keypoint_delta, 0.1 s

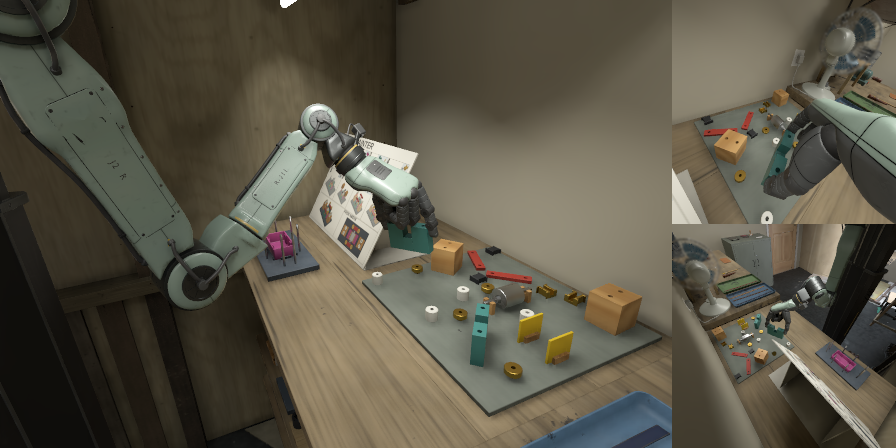R 124 294 717, 26 94 22, 77 -6 -64, 56, tips 19 8 149, 20 111 151, 8 54 76, -13 51 67. Base. Camera 1277, -2 37 93, 100 7 0

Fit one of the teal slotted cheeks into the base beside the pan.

R471495523488500490482501536t501521499i501482501m500500500r500500500 B500500500
